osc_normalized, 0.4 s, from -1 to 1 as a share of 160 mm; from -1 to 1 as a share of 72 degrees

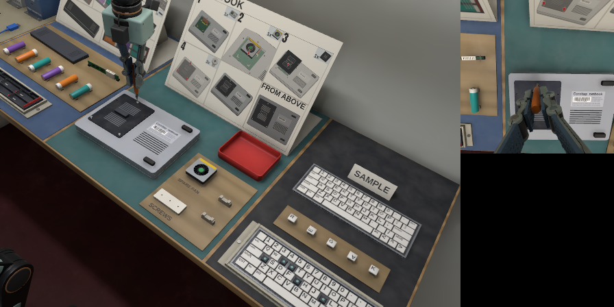R 574 41 110, 1 0 -100, 32 -95 0, 11. Base. Camera 21 -596 739, 59 35 -73, 59 -80 9

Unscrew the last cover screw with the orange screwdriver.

[0.008, -0.010, 0.000, 0.003, 0.001, 0.709, 0.91, 0.000, 0.000, 0.000]
